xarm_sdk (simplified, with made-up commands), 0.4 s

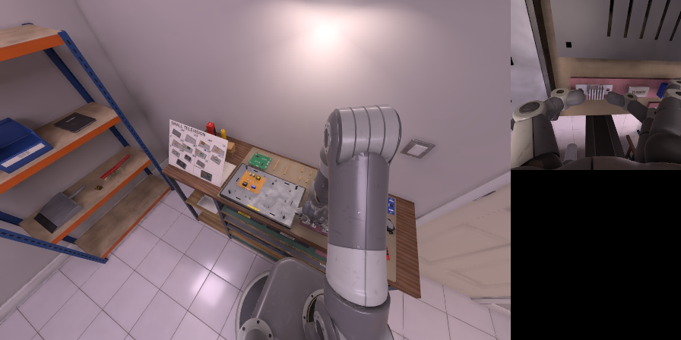R 428 96 892, 0 -9 -100, 2 -100 9, 34, tips 0 -30 157, 30 123 159, 0 27 160, -30 125 157. Base. Head 28 52. Camera 7 192 1742, 54 29 -79, 47 -88 0
arm.set_servo_cartesian([428.3, 96.3, 892.0, 174.7, 0.1, 1.0])
arm.set_gripper_position(190)
arm.move_thumb(0.0, -30.1, 157.5)
arm.move_index(30.3, 122.8, 158.7)
arm.move_middle(0.0, 27.3, 160.0)
arm.move_ring(-30.3, 124.7, 157.1)
base.move(0.0, 0.0, 0.0)
head.move(27.9, 52.0)

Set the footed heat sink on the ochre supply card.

arm.set_servo_cartesian([428.0, 96.2, 889.9, 174.7, 0.0, 0.9])
arm.set_gripper_position(149)
arm.move_thumb(0.0, -25.6, 157.5)
arm.move_index(30.3, 125.3, 156.3)
arm.move_middle(0.0, 22.8, 160.0)
arm.move_ring(-30.3, 124.4, 156.5)
base.move(-0.1, 0.0, 0.0)
head.move(27.8, 51.9)
